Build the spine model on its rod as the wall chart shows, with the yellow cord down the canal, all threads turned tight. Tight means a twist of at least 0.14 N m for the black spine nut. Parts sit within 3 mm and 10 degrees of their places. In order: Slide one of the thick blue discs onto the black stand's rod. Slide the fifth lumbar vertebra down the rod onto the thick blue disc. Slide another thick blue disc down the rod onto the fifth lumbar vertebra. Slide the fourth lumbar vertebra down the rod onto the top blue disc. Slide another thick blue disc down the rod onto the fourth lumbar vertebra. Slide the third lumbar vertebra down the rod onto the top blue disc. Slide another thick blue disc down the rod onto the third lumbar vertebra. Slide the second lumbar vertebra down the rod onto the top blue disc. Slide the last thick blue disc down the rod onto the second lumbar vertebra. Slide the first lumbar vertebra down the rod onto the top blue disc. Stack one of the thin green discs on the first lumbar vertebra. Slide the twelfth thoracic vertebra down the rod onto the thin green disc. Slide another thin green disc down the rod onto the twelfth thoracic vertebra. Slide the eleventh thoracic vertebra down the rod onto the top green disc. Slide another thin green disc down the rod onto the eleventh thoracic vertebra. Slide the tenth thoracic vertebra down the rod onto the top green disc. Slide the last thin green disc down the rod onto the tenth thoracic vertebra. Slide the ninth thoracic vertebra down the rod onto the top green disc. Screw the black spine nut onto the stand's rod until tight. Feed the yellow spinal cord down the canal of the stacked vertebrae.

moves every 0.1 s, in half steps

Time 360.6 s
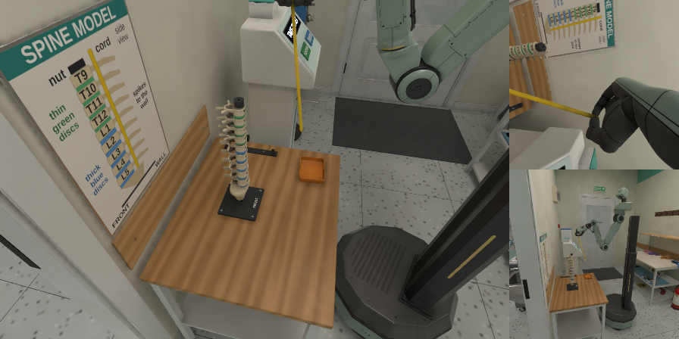C545 R521551453479570568402489482000t522545628i525565630m508554576r486551568e601588419

R474436467511466503500
R472436468513466505500
R470436468511466506500
R467436468510464507500
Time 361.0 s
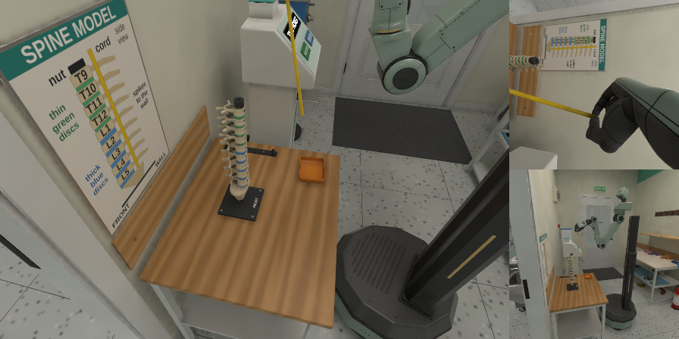C545 R514536446459562566411489455000t522545628i525565630m508554576r486551568e592582421

R465436467510464507500
R464438468511466509500
R460440467510466510500
R458442465510466510500
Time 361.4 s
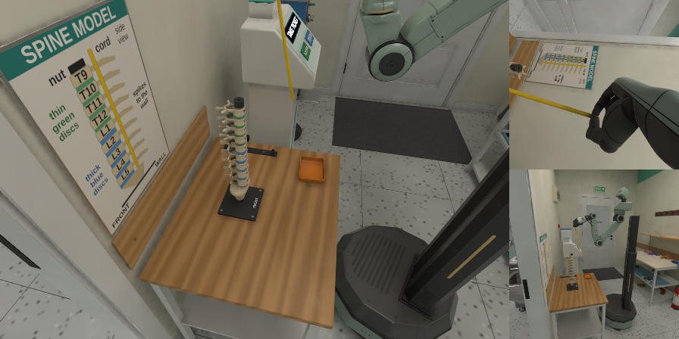C545 R505522438438553558427488433000t522545628i525565630m508554576r486551568e582575424

R458444462508466511500
R456450462507464513500
R453458462507464513500
R449468458507466516500
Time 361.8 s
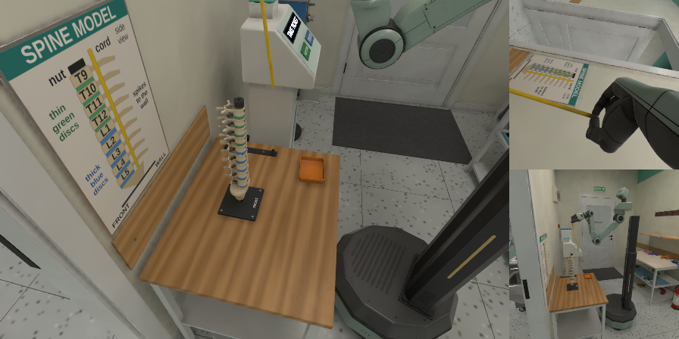C545 R494511428420543542449488415000t522545628i525565630m508554576r486551568e576568427

R446478455505466517500
R444494451502468517500
R449504455500472517500
R468506472500482511500
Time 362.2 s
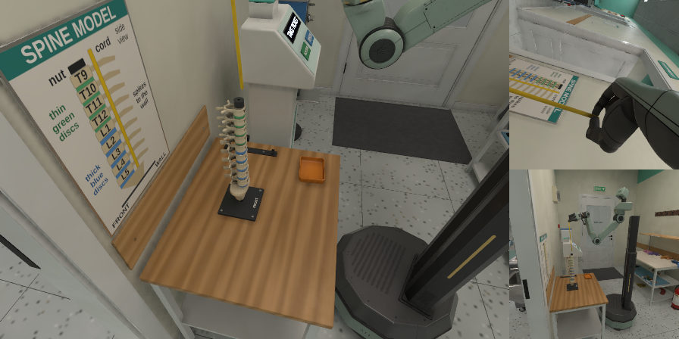C545 R482509417409533524470486406000t522545628i525565630m508554576r486551568e576568427

hold
hold
R501500501499500501500
hold
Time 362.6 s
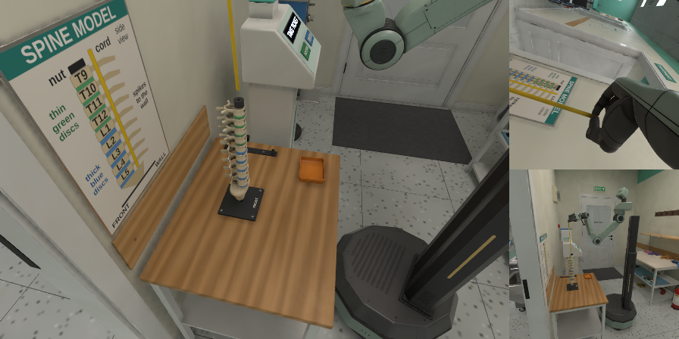C545 R481509417408531523471485405000t522545628i525565630m508554576r486551568e577569427

R497502497
R487508490500494503500
R479512481500490506500
R485508487
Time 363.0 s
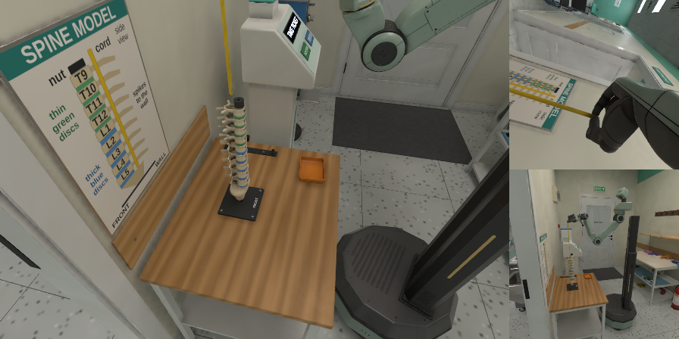C545 R478511414406529519476484404000t522545628i525565630m508554576r486551568e577569427

R496502496500498503500
hold
hold
R501508504502498496500
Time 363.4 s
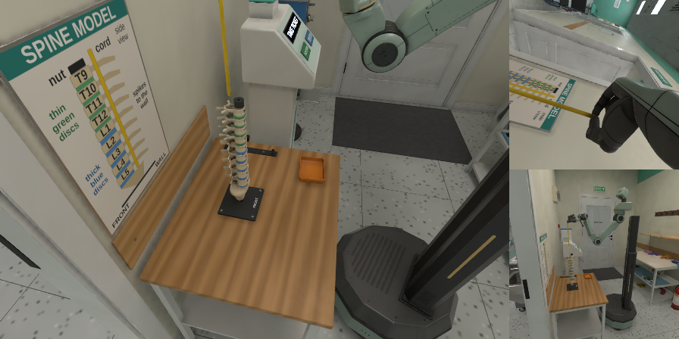C545 R478511414406529518476484404000t522545628i525565630m508554576r486551568e578570426

R500518506506498492500
R500526503
R500530500
R500530500
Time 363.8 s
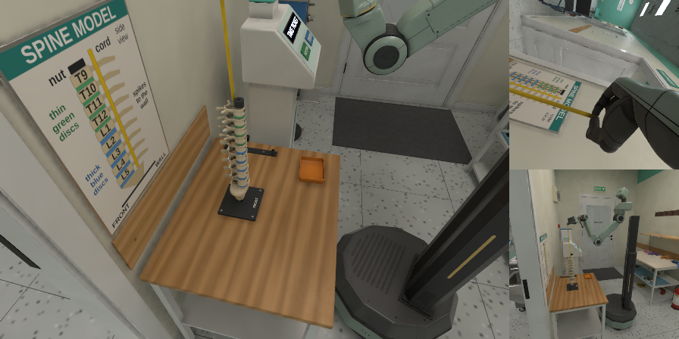C545 R478517414407531519477487404000t522545628i525565630m508554576r486551568e579571426

R501526501
R501524501
R500522500
R497522500
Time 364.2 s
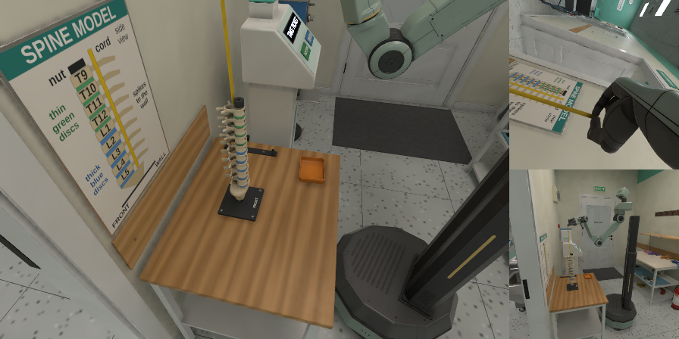C545 R479520414407530518477487404000t520546627i525565629m508554576r486551568e582574426

hold
hold
R493502501t508519489
R494484503
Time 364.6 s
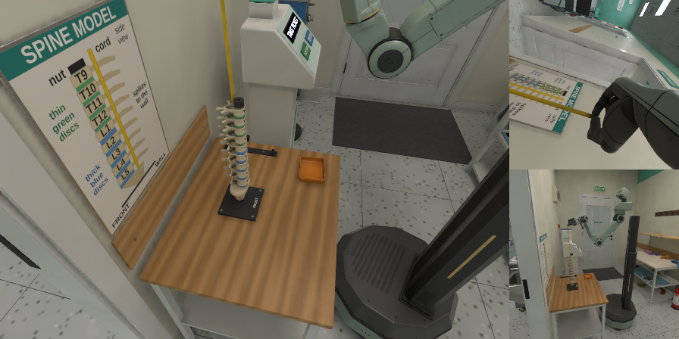C545 R479519414407532518477487404000t521545628i525565629m508554576r486551568e582574426

R496466501
R500452500
R503458500
R503470500
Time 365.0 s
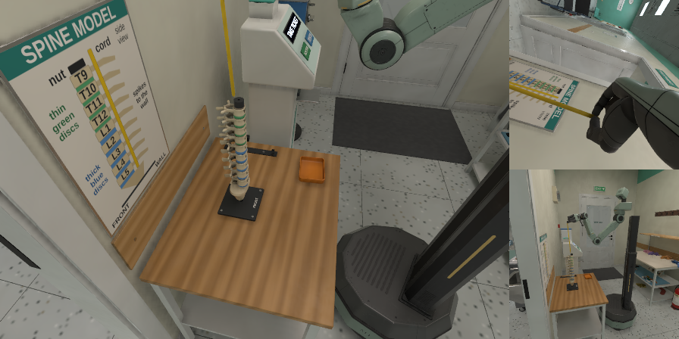C545 R478511415407531519477487404000t522545628i525565629m508554576r486551568e576569427

R500484500
R500496500
hold
hold
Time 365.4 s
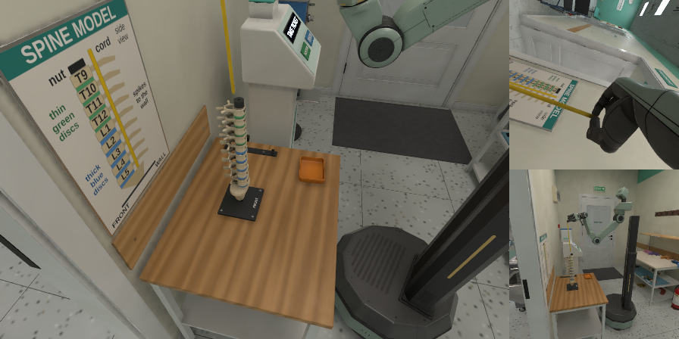C545 R478510415407531519476487404000t522545628i525565629m508554576r486551568e575567427

R503512500504500504500
R503524500507502507500
R503532500
R501532499
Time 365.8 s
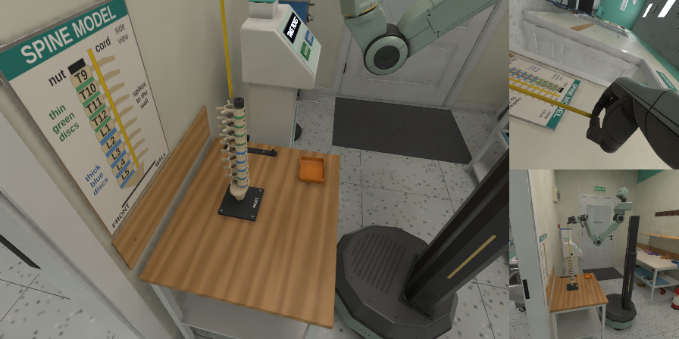C545 R479515415406528520476489404000t522545628i525565629m508554576r486551568e579571426

R500530500
R500528500
R500524500
R501522499
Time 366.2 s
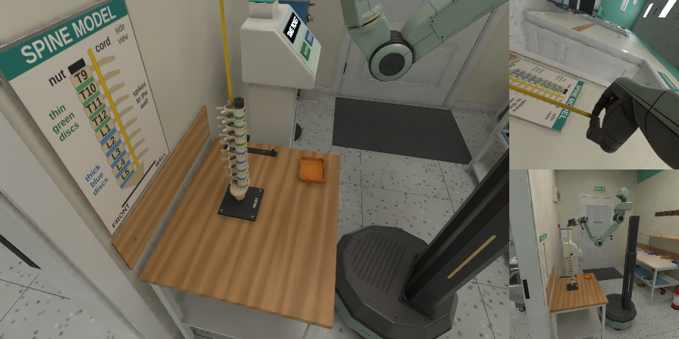C545 R479521415406528520476489404000t522545628i525565629m508554576r486551568e583575425

R501514499
hold
hold
R500524500
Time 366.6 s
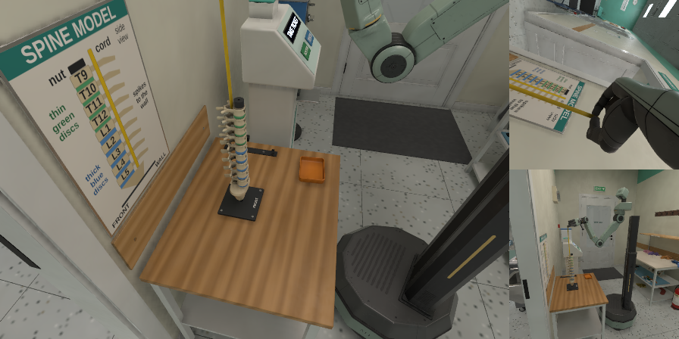C545 R479522414406528520476489404000t522545628i525565629m508554576r486551568e585576425

R500548500t507520488i504483489
R500562500
R500566500
R501568499
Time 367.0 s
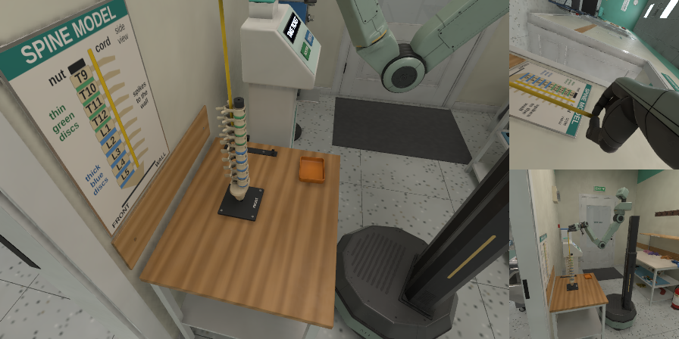C545 R479537414406528520476489404000t522545628i525565629m508554576r486551568e593583423

R501568499
R501568499
R500568500
R500568500
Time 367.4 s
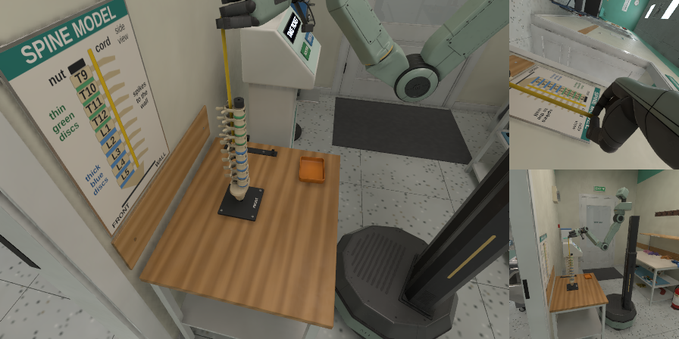C545 R479552414406528520476489404000t522545628i525565629m508554576r486551568e603589422

R500566500
R500568497
R501568499
R501568499
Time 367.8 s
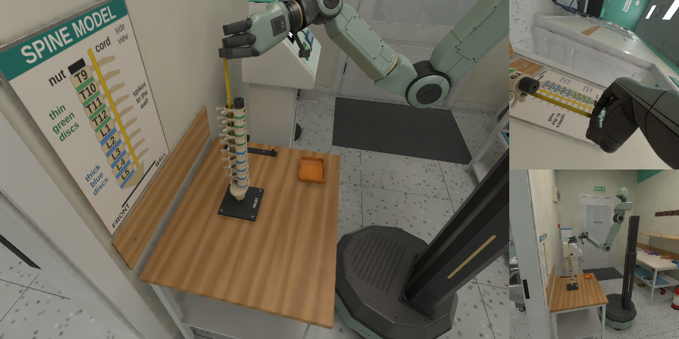C545 R479567414406528520476489404000t522545628i525565629m508554576r486551568e611592420

R500568500
R500568500
R500568500500498503500
R500568500501498507500
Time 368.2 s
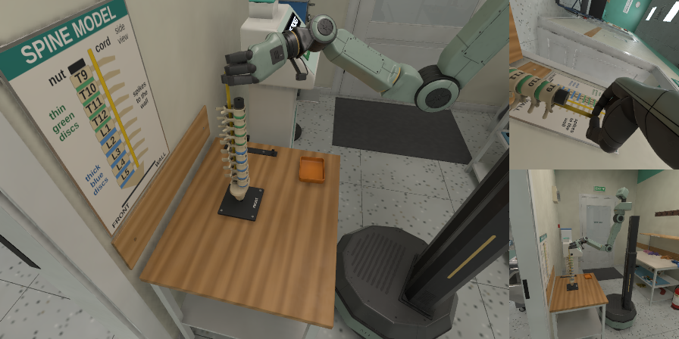C545 R478583414405526520477489403000t522545628i525565629m508554576r486551568e617595419

R501560501501500507500
R503548500501500504500
R500532500
R500522500
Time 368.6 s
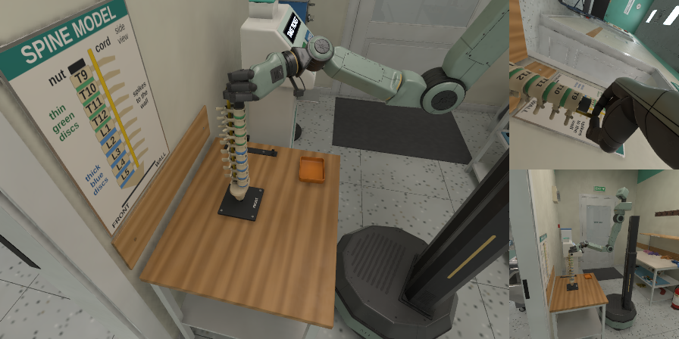C545 R478592414405523520477489403000t522545628i525565629m508554576r486551568e621596418

R500516500
R500510500
hold
hold
R500498500499500499500
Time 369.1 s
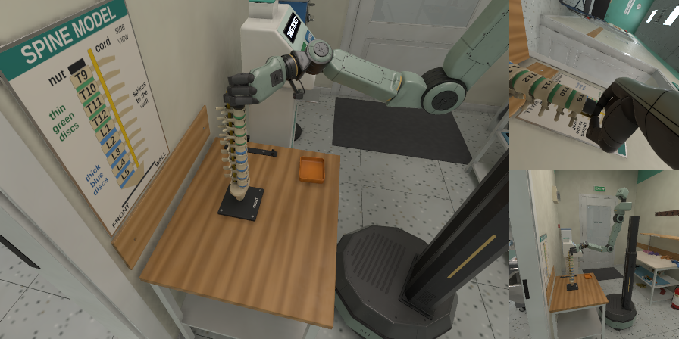C545 R478594414405523520477490403000t522545628i525565629m508554576r486551568e622596418

R500498500499500496500
R499500501499502493500
R497500500499502493500
R499500499497500494500
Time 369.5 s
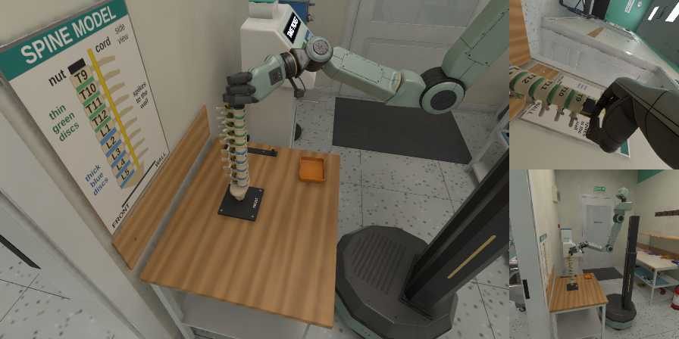C545 R478594414406527520476490403000t522545628i525565629m508554576r486551568e620596418

R500500500497500494500
R499502501497500494500
R499502501497500494500
R500506500499500496500
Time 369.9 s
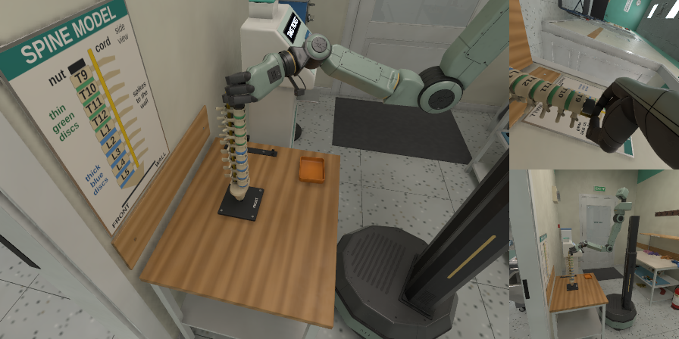C545 R478595414407532520476489404000t522545628i525565629m508554576r486551568e619595419

R500510500500500497500t506516492i503487493
R500508500t502506498i501495498
Rt500499500i500499500
Ri500501500
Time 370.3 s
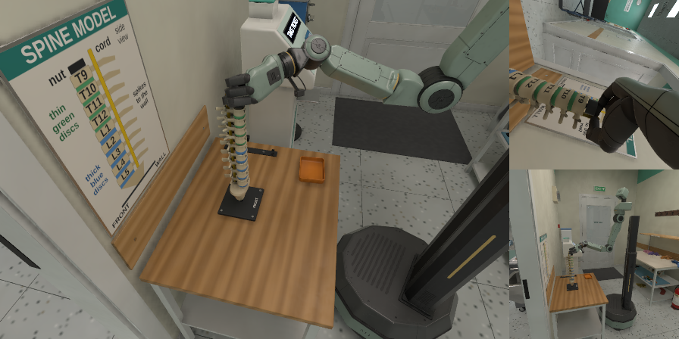C545 R478596414408533520476489404000t522544629i525565630m508554576r486551568e619595419

Rt500499499i500501499
Ri500501499
Rt501497499i500503499
Rt501493500i499509500m500499504r500499503
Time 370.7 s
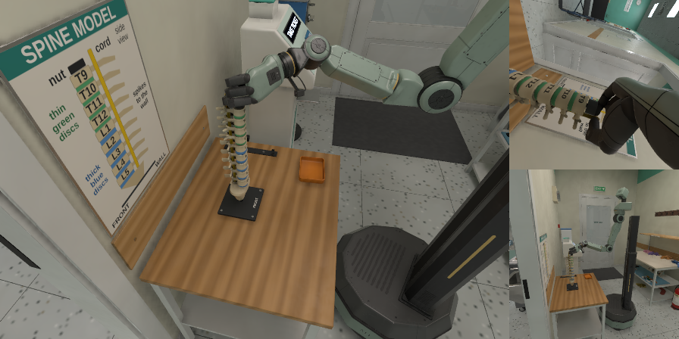C545 R478596414408533520476489404000t522542628i525568629m508554576r486551568e619595419

Rt500491501i498511501m500499507r500498507
Rt500495501i499507501m500500507r500497508
Rm500500507r500498508
Rm500500507
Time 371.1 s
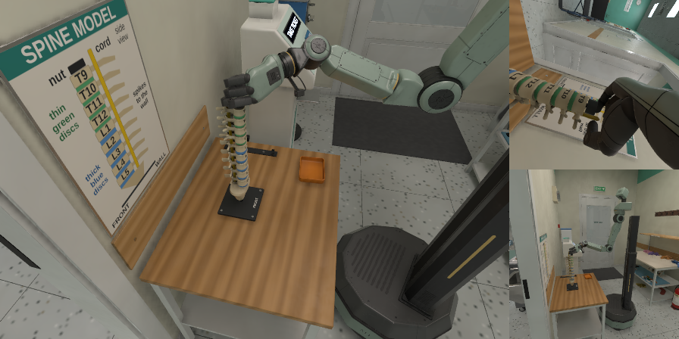C545 R478596414408533520476489404010t523535629i524577630m508553585r486548577e619595419

Rr500500503
Rr500500502
hold
Rm500500501
hold
R501498499t500498500i500502500
R513490496t500494500i499506500
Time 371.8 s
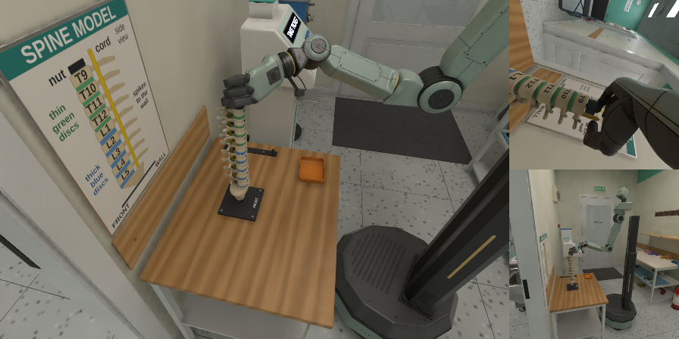C545 R478596414408533520476489404011t523535628i524577630m508553589r486548580e619595418

R530480494t500491500i499509500
R548468490t499489500i498510500
R564458486t499491502i499509502
R571452485
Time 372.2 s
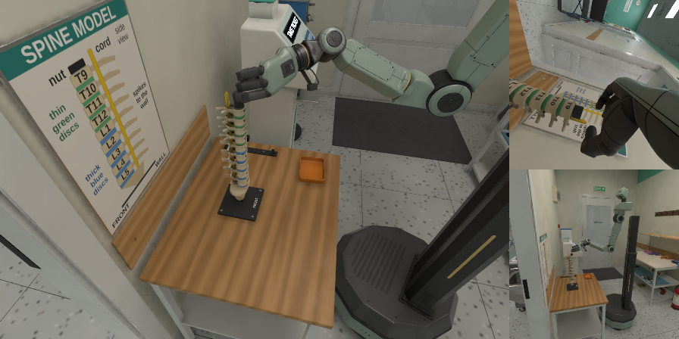C545 R488589412408533520476489404028t522524629i522588631m508553589r486548580e627598417

R568454484
R553464488
R535474494
R517488498
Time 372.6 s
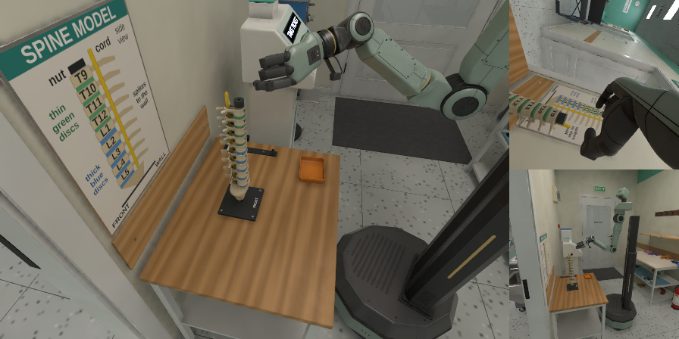C545 R500581409408533520476489404031t522522630i522591632m508553589r486548580e635599416

R504496499
hold
hold
hold
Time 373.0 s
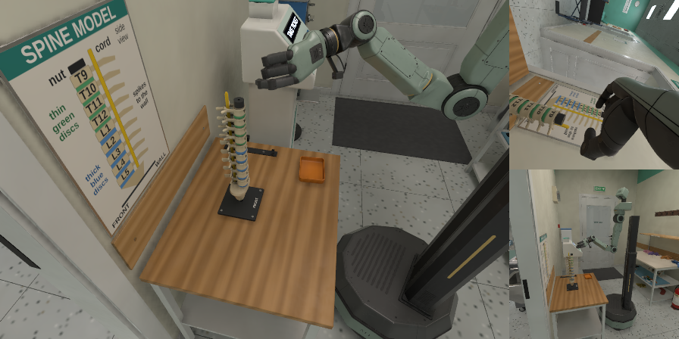C545 R501580409408533520476489404031t522522630i522591632m508553589r486548580e635599415

hold
hold
hold
hold
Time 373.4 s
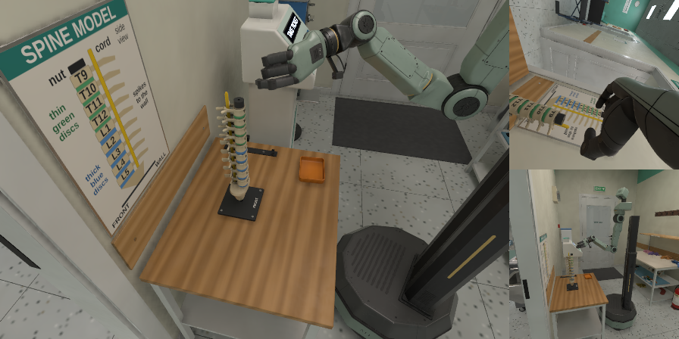C545 R501580409408533520476489404031t522522630i522591632m508553589r486548580e635599415

done
